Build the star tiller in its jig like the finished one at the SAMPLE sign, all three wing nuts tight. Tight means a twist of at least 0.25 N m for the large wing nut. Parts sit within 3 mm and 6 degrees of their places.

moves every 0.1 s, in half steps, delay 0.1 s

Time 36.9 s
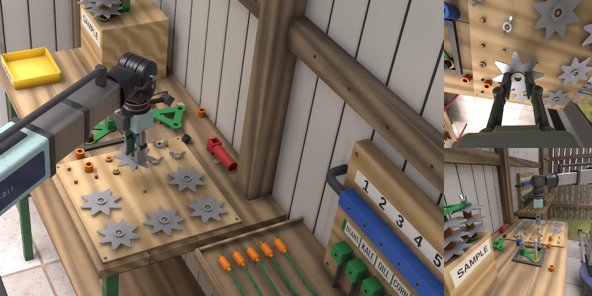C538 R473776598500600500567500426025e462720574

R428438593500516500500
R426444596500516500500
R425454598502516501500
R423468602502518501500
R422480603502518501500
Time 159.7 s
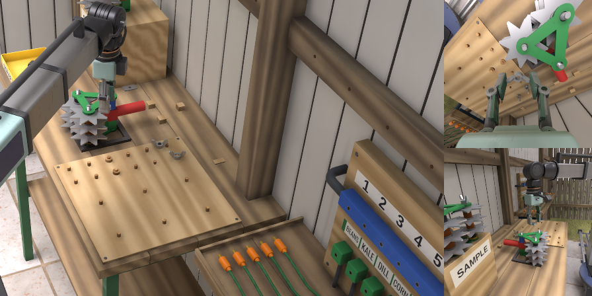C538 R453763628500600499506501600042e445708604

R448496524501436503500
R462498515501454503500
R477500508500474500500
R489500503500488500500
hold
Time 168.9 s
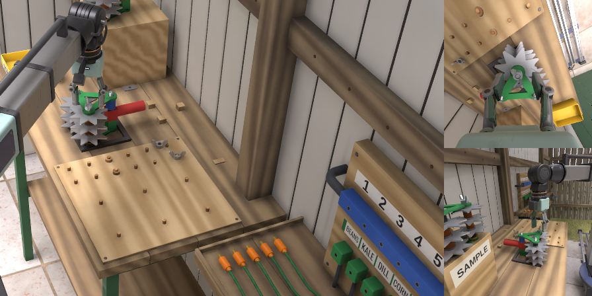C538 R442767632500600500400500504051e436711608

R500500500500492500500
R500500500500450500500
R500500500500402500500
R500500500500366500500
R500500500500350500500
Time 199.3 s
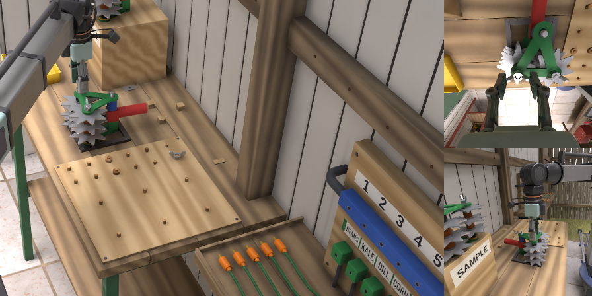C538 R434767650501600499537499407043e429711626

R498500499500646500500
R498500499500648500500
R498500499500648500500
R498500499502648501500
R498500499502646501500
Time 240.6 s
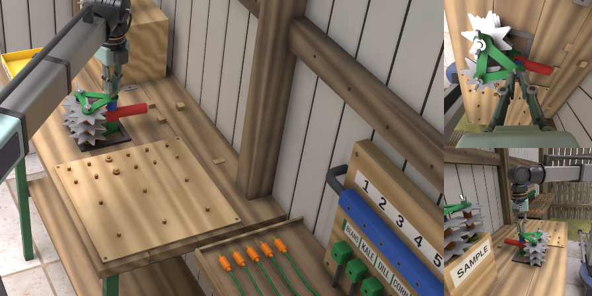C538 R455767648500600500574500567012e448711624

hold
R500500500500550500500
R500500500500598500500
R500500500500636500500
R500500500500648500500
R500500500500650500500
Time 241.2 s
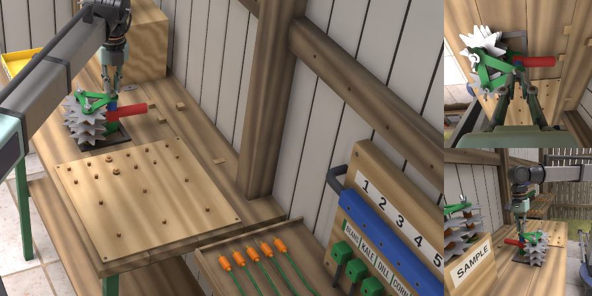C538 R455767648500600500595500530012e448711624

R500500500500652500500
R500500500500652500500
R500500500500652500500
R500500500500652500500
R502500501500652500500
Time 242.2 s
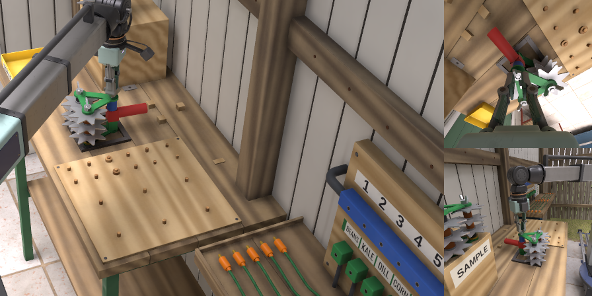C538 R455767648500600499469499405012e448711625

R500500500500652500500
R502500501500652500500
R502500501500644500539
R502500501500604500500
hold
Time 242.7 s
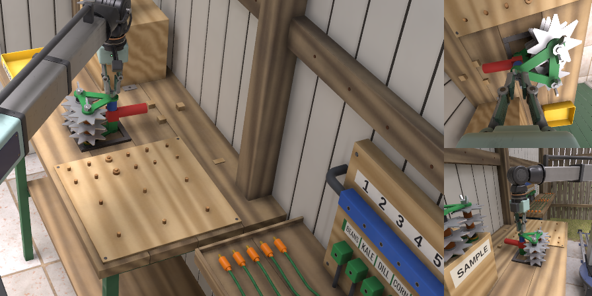C538 R455767648500600499401500483012e448711625

R500500500501520498500
hold
hold
R500500500500492500500
R500500500500450500500
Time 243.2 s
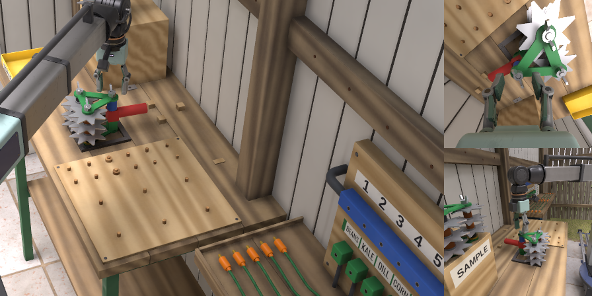C538 R455767648500600500400500508051e448711625

R500500500499402502500
R500500500500366500500
R500500500500352500500
R500500500500346500500
R500500500500344500500
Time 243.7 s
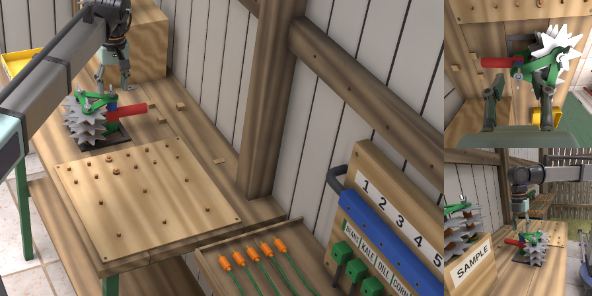C538 R455767648500600500416500446051e448711625

R500500500499344502500
R500500500499344502500
R500500500500346500500
R500500500500346500500
R500500500500346500500
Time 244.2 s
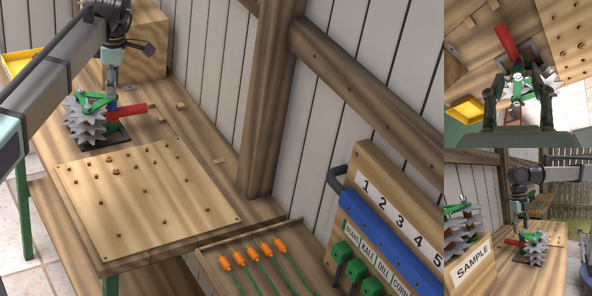C538 R455767648500600500513500401051e448711625

R500500500500344500500
R500500500500344500500
R500500500500344500500
R500500500500344500500
R500500500500344500500
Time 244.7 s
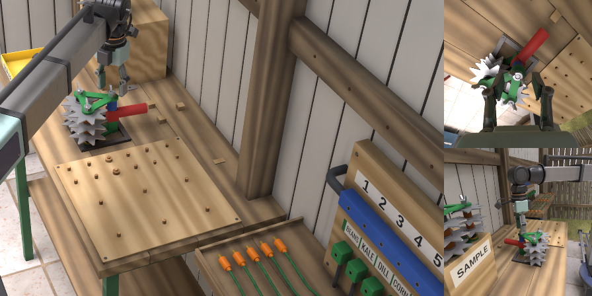C538 R455767648500600500595500468051e448711625

R500500500500346500500
R500500500500346500500
R500500500500346500500
R500500500500344500500
R500500500500344500500
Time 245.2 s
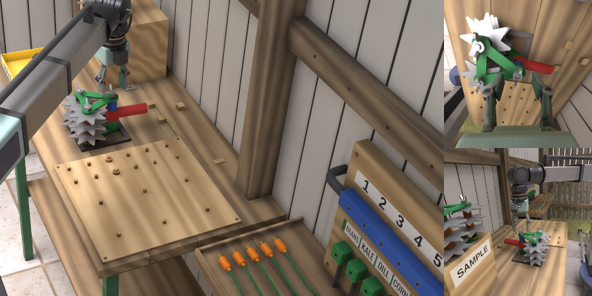C538 R455767648500600500570500572051e448711625

R500500500500344500500
R500500500500344500500
R500500500500344500500
R500500500500346500500
R500500500500354500461
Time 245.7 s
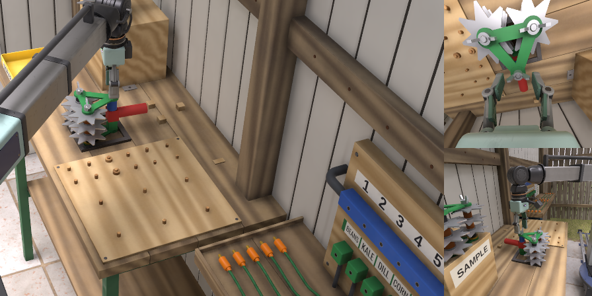C538 R455767648500600500465500594051e448711625

R500500500500394500500
hold
hold
hold
hold
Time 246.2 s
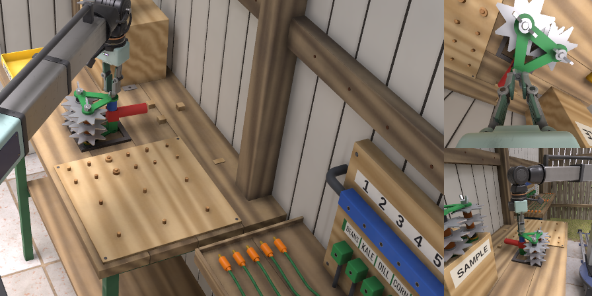C538 R455767648500600500414500550012e448711625

hold
R500500500500500500500
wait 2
R500502500500550500500
R500502500500600500500
R500502500500640500500
R500502500500650500500
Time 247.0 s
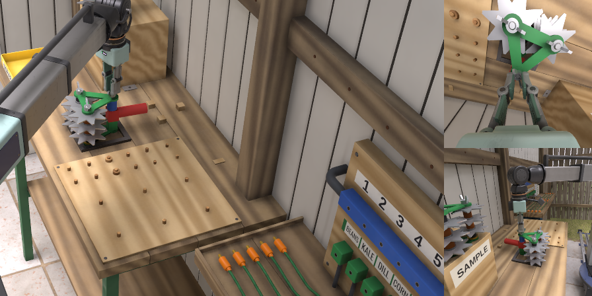C538 R455767648500600500434500575013e448711625

R500500500500654500500
R500500500500656500500
R500500500500656500500
R500500500500656500500
R500500500500656500500
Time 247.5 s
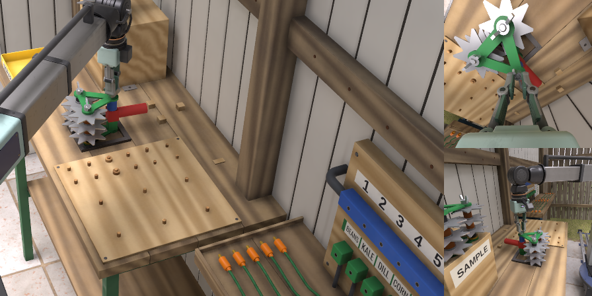C538 R455767648500600500539500592013e448711624

R500500500500656500500
R500500500500656500500
R500500500500656500500
R500500500500656500500
R500500500500654500500
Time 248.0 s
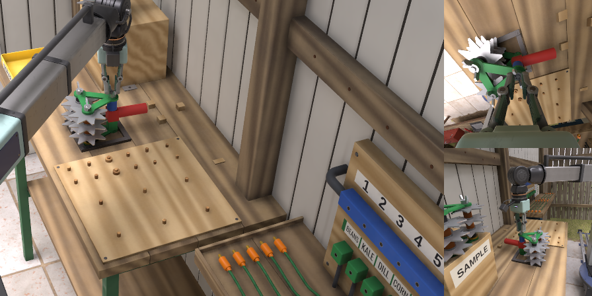C538 R455767648500600500600500505013e448711624

R500500500500654500500
R500500500500656500500
R500500500500656500500
R500500500500656500500
R500500500500656500500
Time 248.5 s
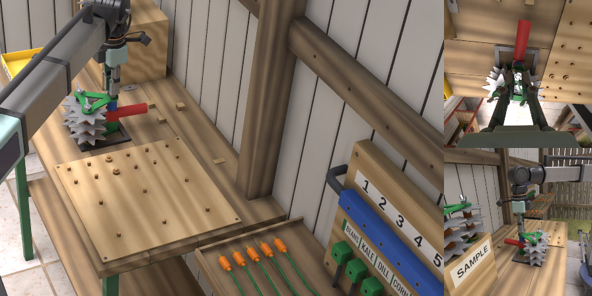C538 R455768648500600500548500412013e448711625

R500500500500656500500
R500500500500656500500
R500500500500656500500
R501500498500656500500
R501500498500656500500
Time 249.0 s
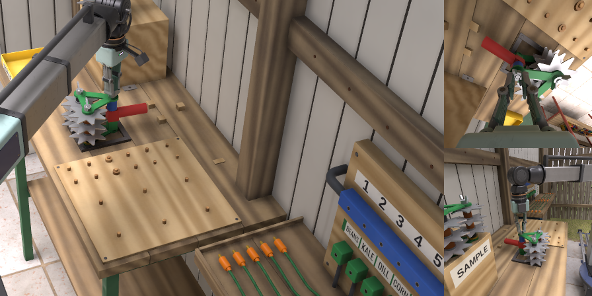C538 R455768648500600499442500419013e448711625

R501500498501656498500
R500500500501646498538
R500500500501606498500
hold
hold
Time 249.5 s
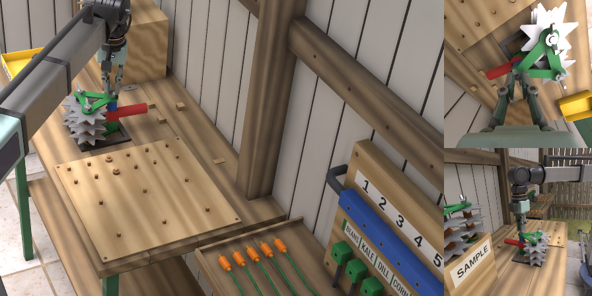C538 R455768648500600500400500504017e448712625

hold
hold
R500500500500492500500
R500500500500450500500
R500500500499402502500
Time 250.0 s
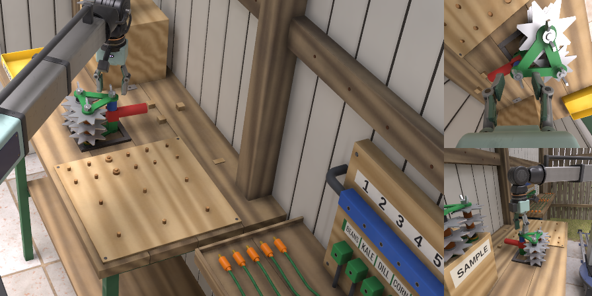C538 R455768648500600500400500506051e448712625

R500500500499366502500
R500500500500350500500
R500500500500346500500
R500500500500346500500
R500500500500346500500
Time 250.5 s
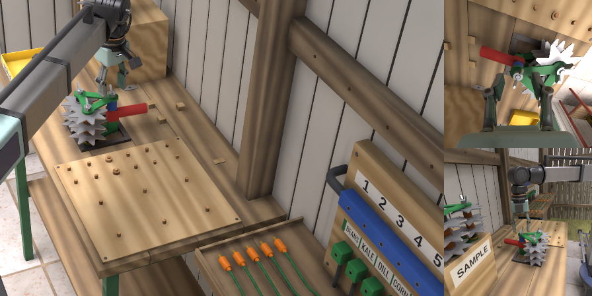C538 R455768648500600500439500421051e448712624

R500500500500344500500
R500500500500344500500
R500500500500344500500
R500500500500346500500
R500500500500346500500
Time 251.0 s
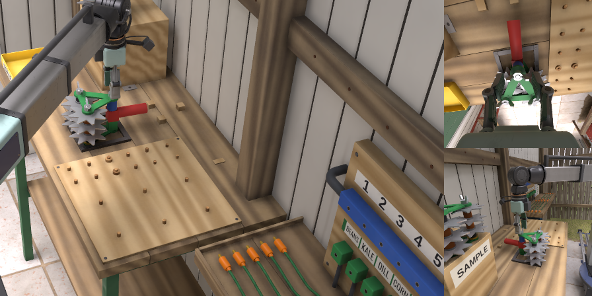C538 R455768648500600500545500411051e448712624

R500500500500344500500
R500500500500344500500
R500500500498344499500
R500500500498344499500
R500500500500344500500
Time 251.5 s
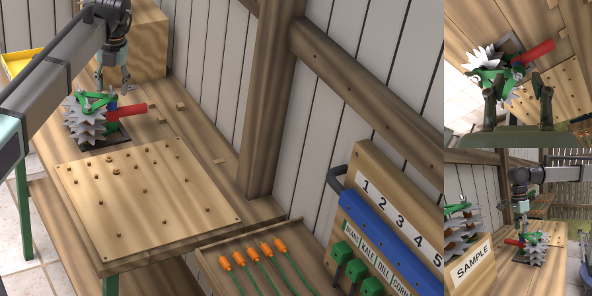C538 R455768648500600500600500502051e448712624

R500500500500346500500
R500500500500346500500
R500500500500346500500
R500500500500344500500
R500500500500344500500
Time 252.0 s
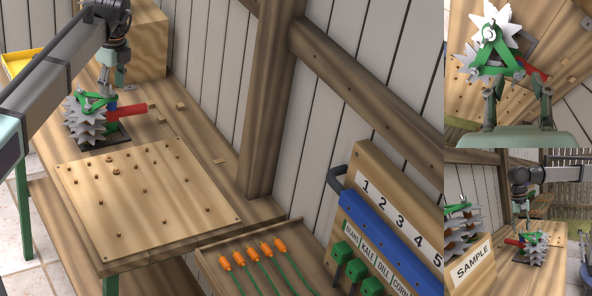C538 R455768648500600500542500591051e448712624

R500500500500344500500
R500500500500344500500
R500500500500344500500
R500500500500354500461
R500500500500396500500
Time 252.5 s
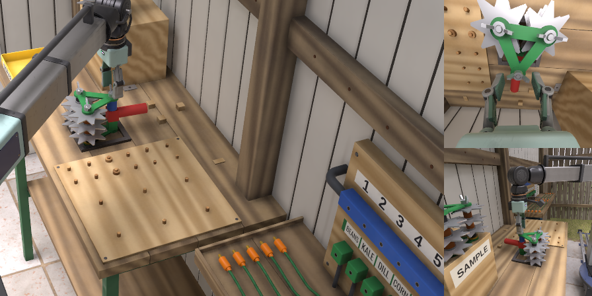C538 R455768648500600500436500577051e448712624

R500500500500444500500
hold
R500500500500494500500
hold
hold
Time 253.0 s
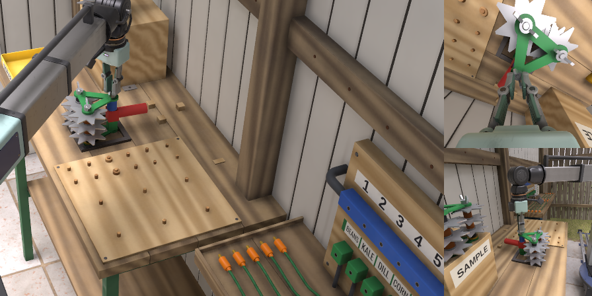C538 R455768648500600500413500550012e448712625

hold
R500500500500550500500
R500500500500600500500
R500500500500640500500
R500500500500652500500
R500500500500656500500
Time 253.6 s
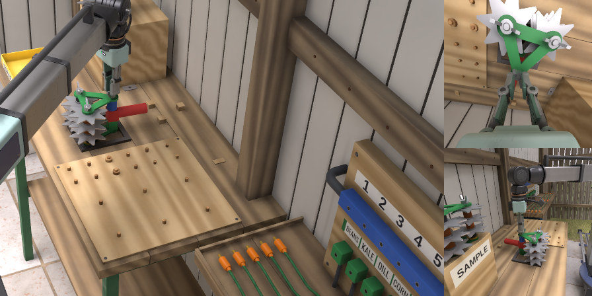C538 R455768648500600500442500582012e448712625

R500500500500656500500
R500500500500656500500
R500500500500656500500
R501500498500656500500
R501500498500654500500
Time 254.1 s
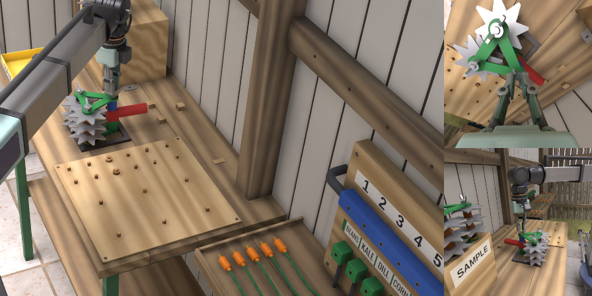C538 R455768648500600500549500587012e448712624

R501500498500654500500
R501500498500656500500
R500500500500656500500
R500500500500656500500
R500500500500656500500
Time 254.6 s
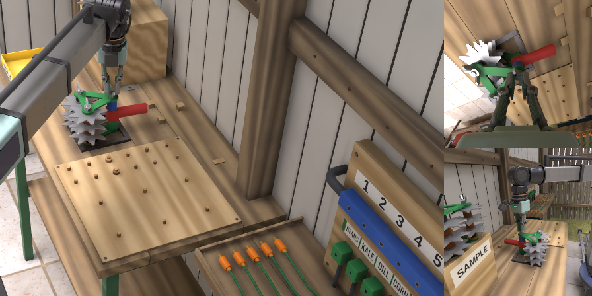C538 R455768648500600500600500494012e448712624

R500500500500656500500
R500500500500656500500
R500500500500656500500
R500500500500656500500
R500500500500656500500
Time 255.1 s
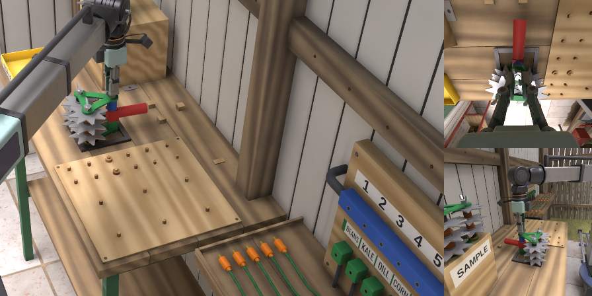C538 R455768648500600500538500407012e447712624

R500500500500656500500
R501500498500656500500
R501500498500654500500
R501498498500654500500
R501498498500656500500
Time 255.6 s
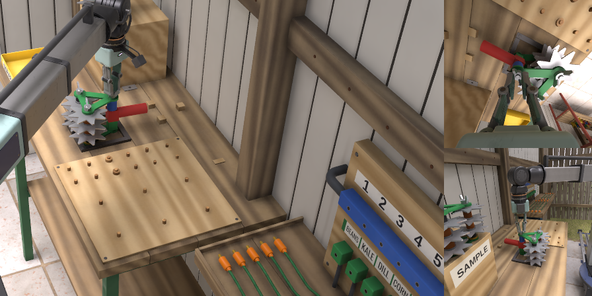C538 R455768648500600500433500426012e448712625

R501498498500648500539
R500500500500606500500
R500500500501558498500
hold
hold
